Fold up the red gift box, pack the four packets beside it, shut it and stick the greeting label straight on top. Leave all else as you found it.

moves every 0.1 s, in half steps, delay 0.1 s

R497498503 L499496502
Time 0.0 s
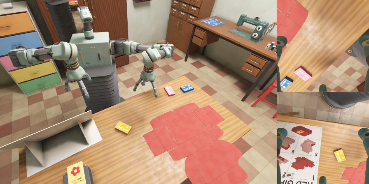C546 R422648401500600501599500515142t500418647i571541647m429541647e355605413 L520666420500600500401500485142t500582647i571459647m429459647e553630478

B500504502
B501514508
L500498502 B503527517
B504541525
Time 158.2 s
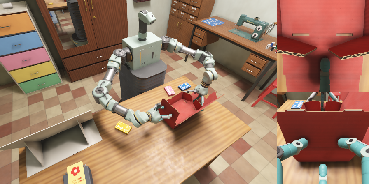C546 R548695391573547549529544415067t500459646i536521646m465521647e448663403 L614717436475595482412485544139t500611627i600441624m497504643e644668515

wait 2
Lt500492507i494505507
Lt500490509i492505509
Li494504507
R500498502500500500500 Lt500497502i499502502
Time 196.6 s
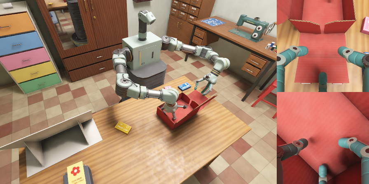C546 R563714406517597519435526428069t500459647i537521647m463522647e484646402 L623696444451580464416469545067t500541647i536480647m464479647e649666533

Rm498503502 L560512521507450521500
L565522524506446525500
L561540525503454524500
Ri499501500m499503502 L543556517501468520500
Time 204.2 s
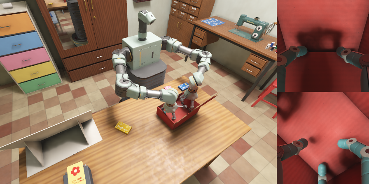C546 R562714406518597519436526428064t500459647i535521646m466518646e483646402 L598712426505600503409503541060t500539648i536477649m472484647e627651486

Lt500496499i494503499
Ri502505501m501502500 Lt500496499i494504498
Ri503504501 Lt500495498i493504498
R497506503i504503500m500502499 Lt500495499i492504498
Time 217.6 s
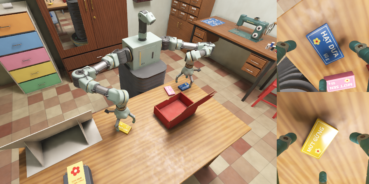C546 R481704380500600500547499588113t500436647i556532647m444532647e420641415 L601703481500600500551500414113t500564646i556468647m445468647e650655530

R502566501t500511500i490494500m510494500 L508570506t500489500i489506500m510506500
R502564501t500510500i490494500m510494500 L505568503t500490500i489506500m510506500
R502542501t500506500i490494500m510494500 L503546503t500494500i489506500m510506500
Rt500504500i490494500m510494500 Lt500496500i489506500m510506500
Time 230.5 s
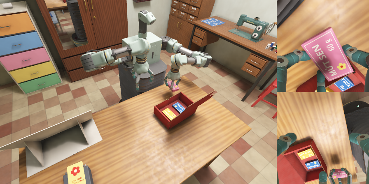C546 R509653422500600499531501595112t500436647i555532647m445532647e441612415 L569694455500600500592500540059t500549646i525481644m475481645e628654488

L542492318498472500500t500491500i505505501m495505501
L538516335498478499500t500492499m495505500
L532552372
L520582419t500490499i500506499m499506499
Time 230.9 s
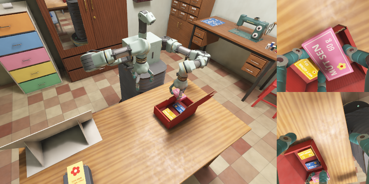C546 R509653421500600499531501595112t500436647i555532647m445532647e441612415 L576691427499600501584500554063t500550647i529481646m471481646e619648480

L511596460t500487498i498507498m503508498e478570483
L505582487t500486498i496508498m505508498e490564494
L500562500i494506498m507506498e496556501
L501536504e498532500
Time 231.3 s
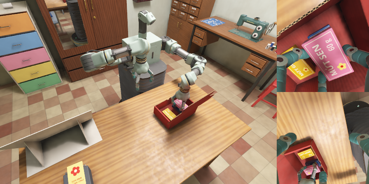C546 R509653422500600499531500595112t500436647i555532647m445532647e441612415 L579705416500600500583500556063t500550647i529481646m471481645e614656476

hold
hold
Lt500488499i496507499m504507499
hold
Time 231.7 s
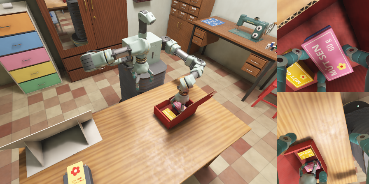C546 R509653422500600499531500595112t500436647i555532647m445532647e441612415 L579710416500600500583500555063t500549647i528480646m472480646e614660476

Lt500489499i497507499m503507499
L500500502t500492499i498505499m502505499
Lt500497500i499502500m501502500
Lt500501500i501500500m499500500
Lt500502500i502499500m498499500
Lt500503500i503498500m497498500
Lt500504500i504498500m496498500
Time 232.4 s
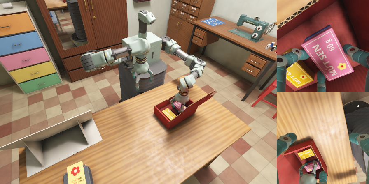C546 R509653422500600499531500595112t500436647i555532647m445532647e441612415 L579710416500600500583500555065t500551647i528479646m471479646e614660476

Lt500511500i518492501m482492501
Lt500517500i524489501m476489501
Lt500512500i521491500m479491500
Lt500504500
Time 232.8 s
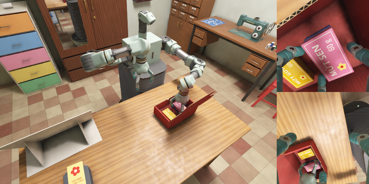C546 R509653422500600499531500595112t500436647i555532647m445532647e441612415 L579710416500600500583500555094t500563647i543473647m456472647e614660476

Lt500497500
Lm498500500
Li501500500
Lt500499500
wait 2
L499492504
L499470504
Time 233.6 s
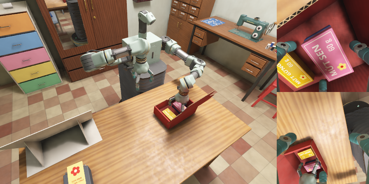C546 R509653422500600499531500595112t500436647i555532647m445532647e441612415 L579710416500600500583500555112t500565647i555468646m444468647e614660476

L501440506
L505398513500504500500
L513372530500510500500
L526370568500524500500
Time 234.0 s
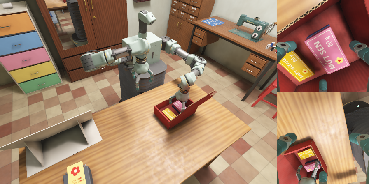C546 R509653421500600499531500595112t500436647i555532647m445532647e441612415 L579703416500600500583500555112t500565647i555468646m444468647e615655476

L543386605500536500500
L555404633502548500500
L562412646502552500500
L561416648502554501500
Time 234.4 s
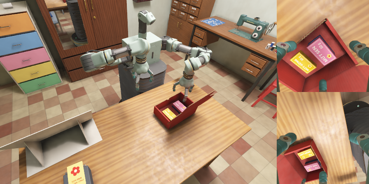C546 R508653422500600499531500595112t500436647i555532647m445532647e441612415 L584683430501600499592500540112t500565647i555468646m444468647e625641485

R499498502 L561416650502554501500
L559416649502554501500
L561416648502552500500e557448631
L559418647502546500500
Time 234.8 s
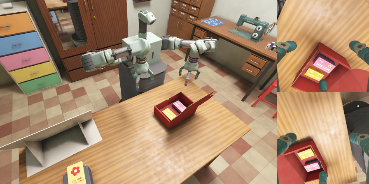C546 R509653422500600499531500595112t500436647i555532647m445532647e441612415 L594669454500600499599500510112t500565647i555468646m444468647e638631505

L557422639502536500500
L545434615502522500500
L532450587
L518472551
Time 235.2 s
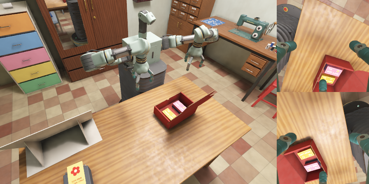C546 R509653422500600499531500595112t500436647i555532647m445532647e441612415 L603656477500600499599500488112t500565647i555468646m444468647e644623528

hold
hold
hold
hold
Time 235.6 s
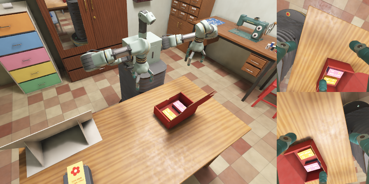C546 R509653422500600499531501595112t500436647i555532647m445532647e441612415 L606653483500600500599500487112t500565647i555468646m444468647e645621534

hold
hold
hold
L499496502
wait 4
R499492502e502492500 L499490502e501496498
R499480502e504482499 L499480502e501484498
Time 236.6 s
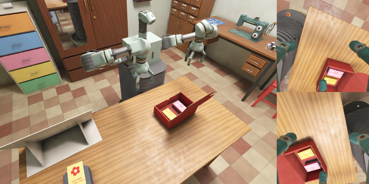C546 R509653422500600499531501595112t500436647i555532647m445532647e441612415 L606653483500600500599500487112t500565647i555468646m444468647e645621534

R499464502e504466499 L499464502e500468498
R499448502e504454499 L499450502e500454498
R500436502e504442501 L499436502e498442499
R500430502e504438501 L499432502e498438499
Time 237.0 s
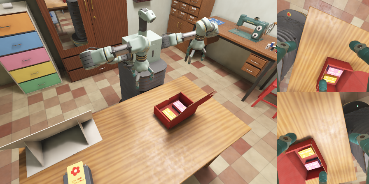C546 R509648422500600499531501595112t500436647i555532647m445532647e441607415 L606648483500600500599500487112t500565647i555468646m444468647e645617534

R499436502e504440501 L499436502e498440499
R499442502e504446499 L499442502e500446498
R499448502e503450497 L498448500e501450498
R498444500e504448499 L498444500e500448498
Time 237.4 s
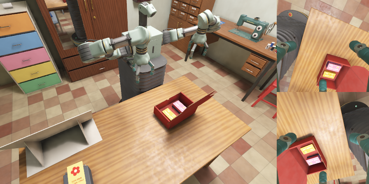C546 R509638422500600499531501595112t500436647i555532647m445532647e441597415 L606638483500600500599500487112t500565647i555468646m444468647e645607534

R499446502e504448499 L499446502e500450498
R499448502e502450500 L499448502e500452498
R499450502e503452497 L499450502e501454498
R499448502e503450497 L499448502e501450498
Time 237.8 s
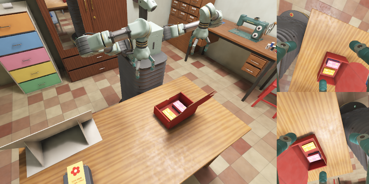C546 R509629422500600499531500595112t500436647i555532647m445532647e441588415 L605629483500600500599500487112t500565647i555468646m444468647e644598534

R499446502e503448497 L500446502e501448498
R499442502e504444499 L499442502e500444498
R499444502e504446499 L499444502e500446498
R499450502e503450497 L499448502e501450498
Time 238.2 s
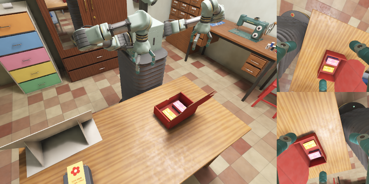C546 R509620422500600499531501595112t500436647i555532647m445532647e441580415 L606620483500600500599500487112t500565647i555468646m444468647e645589534

R499460502e503458493 L499460502e503460497
Re503472495 L499476502
hold
hold
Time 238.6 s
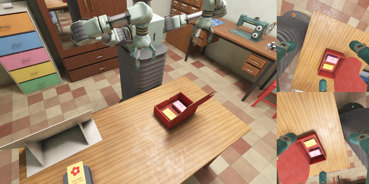C546 R509613422500600499531501595112t500436647i555532647m445532647e441572415 L606613483500600500599500487112t500565647i555468646m444468647e645582534

R499496502
hold
hold
hold
